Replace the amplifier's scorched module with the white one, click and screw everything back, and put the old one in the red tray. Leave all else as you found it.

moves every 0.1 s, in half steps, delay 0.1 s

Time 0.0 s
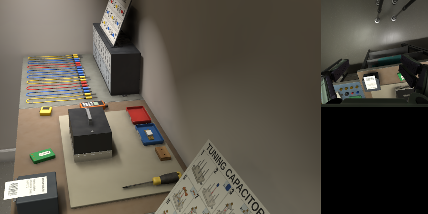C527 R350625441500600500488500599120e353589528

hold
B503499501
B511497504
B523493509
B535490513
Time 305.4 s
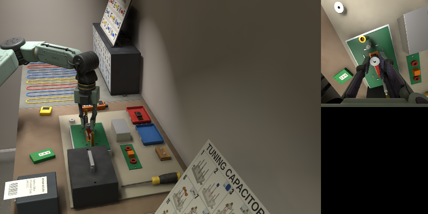C527 R443664533500600500597500476022e365615578

R500500500502610501500e508520501
R500500500502604501500e501488498
R500500500499590502500e499482497
R500500500499586502500
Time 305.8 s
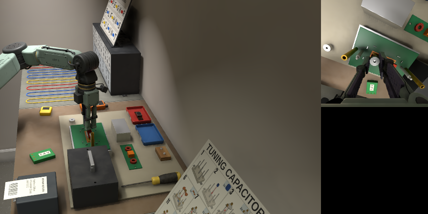C527 R443664533501600500552500415022e365615578

R500500500502586501500e508518501
R498500499502568501500
R498500499500534500500
hold
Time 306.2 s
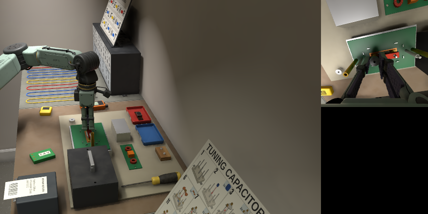C527 R443664533501600500506500400023e366618578

hold
R497500501499504502510
R497500501499502502508
hold
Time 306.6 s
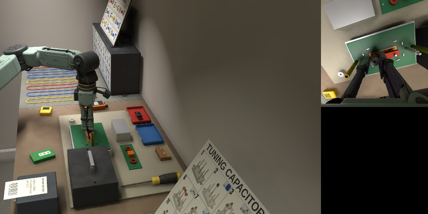C527 R443664533500600500502500400023e366619578

hold
hold
hold
hold
hold
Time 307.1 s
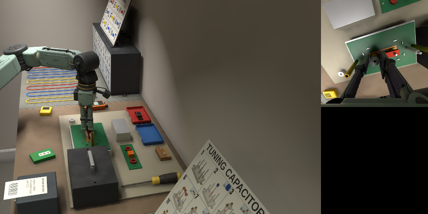C527 R443664533500600500501500400031e366619578

R501492498
R500452500e497446492
R495416507500490500500e484412487
R481426529501456498500e460424487
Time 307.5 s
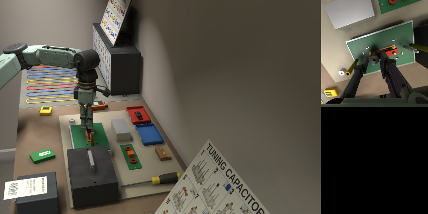C527 R443657533500600500502500400031e365609577

R466458553500418500500e435456494
R456484566500398500500e422474494
R453496569500394500500e420474489
R455500568500396500500e423474486
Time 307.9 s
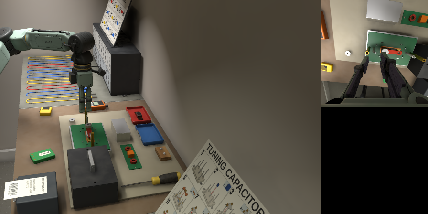C527 R436649543500600500552500415031e353603576

R455500570500394500500e431490488
R453502569500394500500e435492485
R456506566500398500500e441484481
R461530559500408500500e450492485
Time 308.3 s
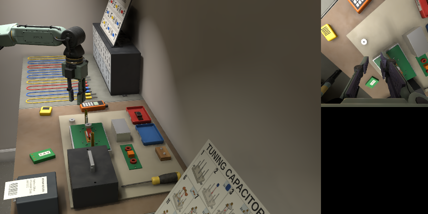C527 R425649559500600500599500487031e334598571

R469562546500428500500e464510493
R483590525502458501500e481528503
R494596508e498538510
R500564500500500500500e503526508
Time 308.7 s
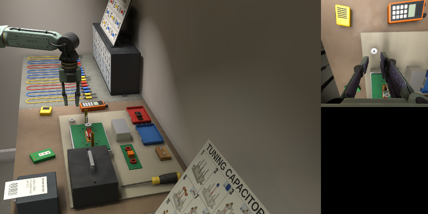C527 R419664567500600500595500531031e329604572

Re501508503
hold
hold
R500520500
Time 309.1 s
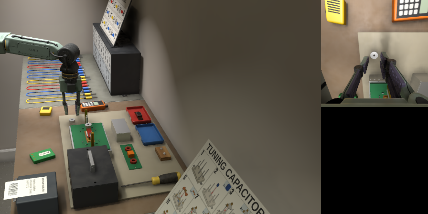C527 R419669567500600500595500530031e329605572

R498540499
R498548499
R500544500
R500526500e504506502
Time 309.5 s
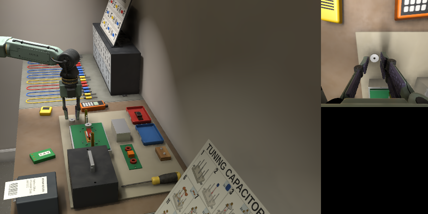C527 R419677567500600500595500530031e329610573

hold
hold
hold
R500500500500498500484
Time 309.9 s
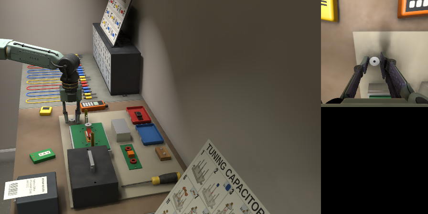C527 R419679567500600500595500530031e329609573

hold
R500500500500500500500
hold
hold
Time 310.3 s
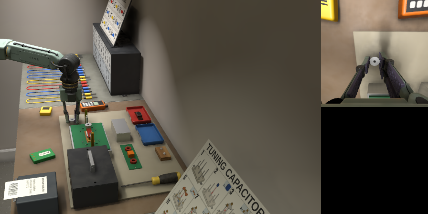C527 R419679567500600500595500531024e329609573

hold
hold
hold
hold
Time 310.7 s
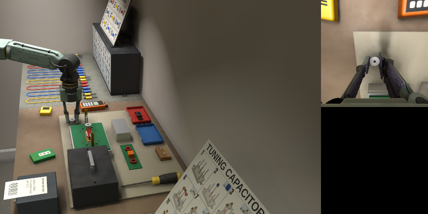C527 R419679567500600500595500531023e329609573

hold
R500456500
R500410500
R500392500e496448485
R502400496499496502500e502448486
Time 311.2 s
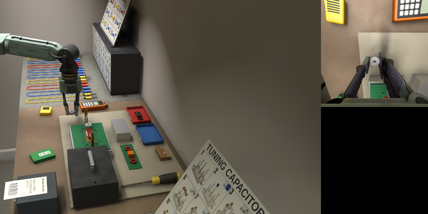C527 R419664567500600500595499531023e328602571

R507412488499478502500e511448485
R515426476500454500500e518466493
R523456462500428500500e527486503
R528486451500410500500e536502511
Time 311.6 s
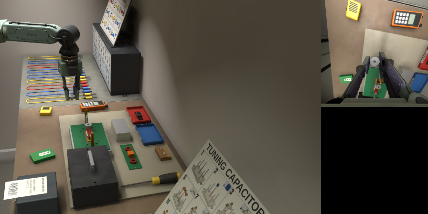C527 R422648562500600501580500560023e332595570

R529500447500400500500e540506513
R529502447498400499500e538496508
R529502449498400499500e541498507
R529500447500398500500e545508511
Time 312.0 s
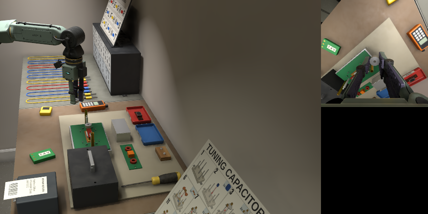C527 R428648551500600500518500598023e341595572

R531500448500398500500e547500507
R531500448499400497500e546500505
R529500447501398498500e550506506
R529500447500398500500e552498501
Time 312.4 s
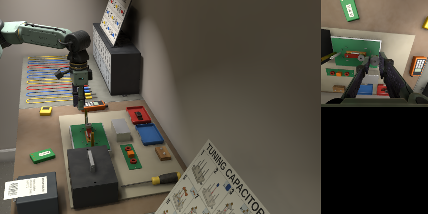C527 R435648539500600501445499583023e352595573

R531500448498400499500e553498499
R531500448499398497500e554508502
R529500447501396498500e554500497
R529504449500398500500e557502494
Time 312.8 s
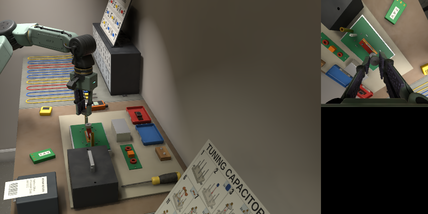C527 R442648528500600501403500522023e364595573

R527516453498408499500e550498491
R524534460498422499500
R515550476500450500500
R505558489501476498500
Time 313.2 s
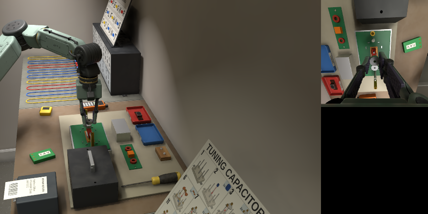C527 R447655520499600501406499467023e373594571

R502538496
R500512500
hold
hold
R499500502499482502500
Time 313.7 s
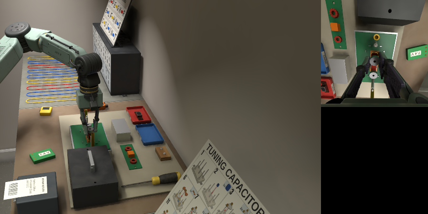C527 R447660519500600501407500464023e374596572

R499502502497466501500
R500508500500474500500
R500512500
R500512500
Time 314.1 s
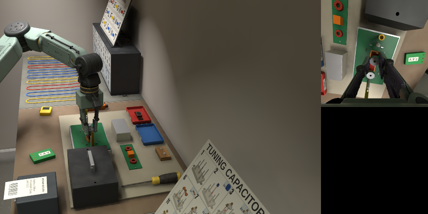C527 R447661519500600500414500449023e374595571

R500510500
hold
hold
R500504500500548500500e499514506
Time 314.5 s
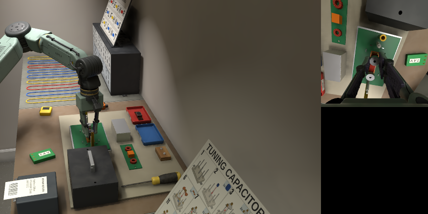C527 R447663519500600500414500449023e374596571

R500504500498596499500
R500504500500614500500e505542513
R498504499500616500500
R498504499500618500500e507538509
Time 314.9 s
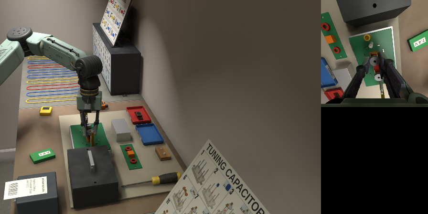C527 R447663519500600500401500513023e375603574

R498504499500618500500
R498504499500616500500
R498504499499616502500e508536506
R498504499499616502500
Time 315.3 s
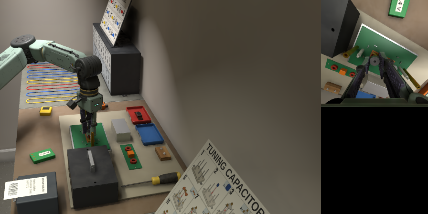C527 R447663519500600500446500584023e377611575

R498504499500616500500
R498504499500616500500e505532504
R498504499500618500500e500504500
R500502500500616500500e498492499
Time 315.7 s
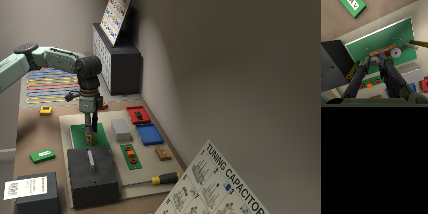C527 R447663519500600500530500595023e378616576

R499502502500616500500e500504500
R499502502500618500500e503506499
R500502500500616500500e498494499
R500502500500618500500
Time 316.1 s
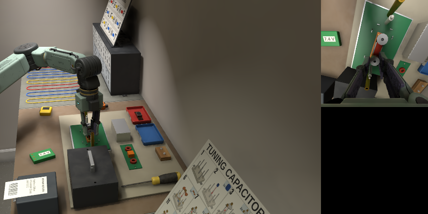C527 R447663519500600500587500549023e378616576

R500502500500616500500e502508501
R500502500500614500500e496488500
R500502500500614500500e497496501
R500502500500618500500e502510501
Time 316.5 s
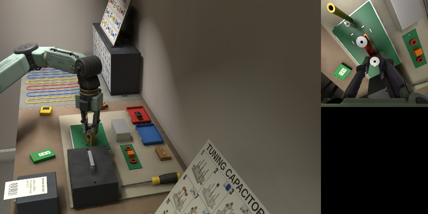C527 R447663519500600500589500455023e378616576

R500502500500616500500e498494499
R500502500500616500500e497498501
R500502500500616500500
R500502500500614500500e508530501
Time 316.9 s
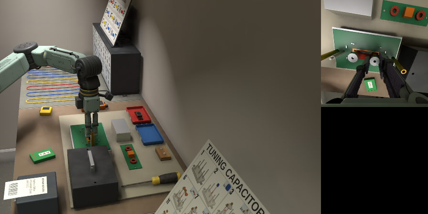C527 R447663519500600500522500403023e378618576

R500502500500606500500
R500502500500568500500
Re500502500
hold
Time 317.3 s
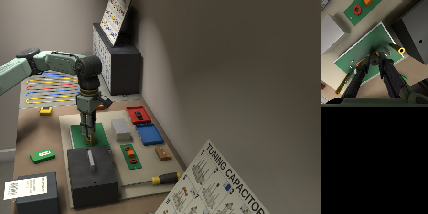C527 R447663519500600500462500408023e379621576

hold
R500502500500500500510
R500502500500500500508
hold
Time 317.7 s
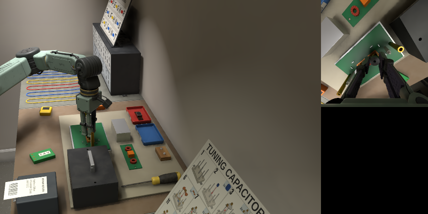C527 R447663519500600500461500408027e379621576

hold
R500500500500492500500
R500498500500452500500
R500498500500408500500e494476499
